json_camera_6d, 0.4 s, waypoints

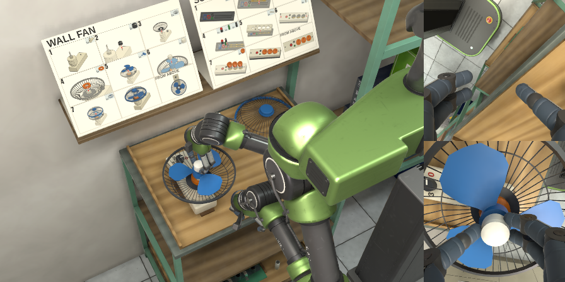R -41 73 1608, 1 65 76, 71 53 -46, 27, tips 0 -23 146, 12 19 147, -12 23 147. L 122 246 1560, 20 54 82, -85 -32 42, 51, tips 0 35 146, 12 -34 147, -12 -34 146. Base. Camera 2354, -1 -64 -77
{"right": {"position": [-0.041, 0.073, 1.608], "rotation": [0.705, -0.547, 0.451, 0.709, 0.533, -0.461], "gripper": 0.027, "thumb": [0.000, -0.023, 0.146], "index": [0.012, 0.019, 0.147], "middle": [-0.012, 0.023, 0.147]}, "left": {"position": [0.122, 0.246, 1.560], "rotation": [-0.486, 0.778, -0.397, -0.851, -0.317, 0.420], "gripper": 0.051, "thumb": [0.000, 0.035, 0.146], "index": [0.012, -0.034, 0.147], "middle": [-0.012, -0.034, 0.146]}, "base": [0.000, 0.000, 0.000]}

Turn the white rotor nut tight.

{"right": {"position": [-0.040, 0.073, 1.608], "rotation": [0.971, 0.180, -0.156, -0.238, 0.749, -0.618], "gripper": 0.009, "thumb": [0.000, -0.008, 0.141], "index": [0.012, 0.011, 0.144], "middle": [-0.012, 0.010, 0.143]}, "left": {"position": [0.122, 0.246, 1.560], "rotation": [-0.486, 0.778, -0.397, -0.851, -0.317, 0.419], "gripper": 0.052, "thumb": [0.000, 0.035, 0.146], "index": [0.012, -0.034, 0.147], "middle": [-0.012, -0.034, 0.146]}, "base": [0.000, 0.000, 0.000]}
